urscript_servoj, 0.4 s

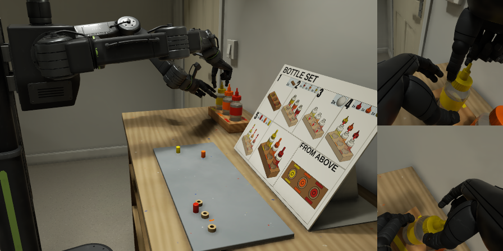R joints 95 8 -98 57 72 -60 49, 691 -2 137, 0 0 -100, 99 13 0, 31, tips 12 10 104, 13 70 106, 6 37 60, -8 35 52, -18 33 47. L joints 101 3 -125 85 -140 77 8, 654 -7 103, 74 -35 -57, -42 -91 1, 59, tips 13 -4 104, 20 -76 105, 5 -76 105, -9 -34 52, -18 -34 47. Torso joints 695. Base. Camera 3 -1088 406, 42 85 -33, 89 -45 0
servoj([1.6663, 0.1411, -1.7189, 0.9941, 1.2494, -1.0447, 0.8519]) # right
rq_move(157) # right
set_thumb([0.012, 0.010, 0.104]) # right
set_index([0.013, 0.070, 0.106]) # right
set_middle([0.006, 0.037, 0.060]) # right
set_ring([-0.008, 0.035, 0.052]) # right
set_little([-0.018, 0.033, 0.047]) # right
servoj([1.7545, 0.0491, -2.1784, 1.4765, -2.4437, 1.3418, 0.1317]) # left
rq_move(67) # left
set_thumb([0.013, -0.004, 0.104]) # left
set_index([0.020, -0.076, 0.105]) # left
set_middle([0.005, -0.076, 0.105]) # left
set_ring([-0.009, -0.034, 0.052]) # left
set_little([-0.018, -0.034, 0.047]) # left
set_torso([0.695])
set_base([0.000, 0.000, 0.0000])

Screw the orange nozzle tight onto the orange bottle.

servoj([1.6020, 0.2858, -1.4338, 0.9006, 1.6757, -1.0755, -0.2867]) # right
rq_move(164) # right
set_thumb([0.012, 0.011, 0.104]) # right
set_index([0.013, 0.068, 0.106]) # right
set_middle([0.006, 0.037, 0.062]) # right
set_ring([-0.008, 0.035, 0.055]) # right
set_little([-0.018, 0.033, 0.050]) # right
servoj([1.7464, -0.0258, -2.1264, 1.4604, -2.4535, 1.3403, 0.0860]) # left
rq_move(78) # left
set_thumb([0.013, -0.005, 0.104]) # left
set_index([0.020, -0.074, 0.105]) # left
set_middle([0.005, -0.074, 0.105]) # left
set_ring([-0.009, -0.035, 0.055]) # left
set_little([-0.018, -0.034, 0.049]) # left
set_base([0.000, 0.000, 0.0001])
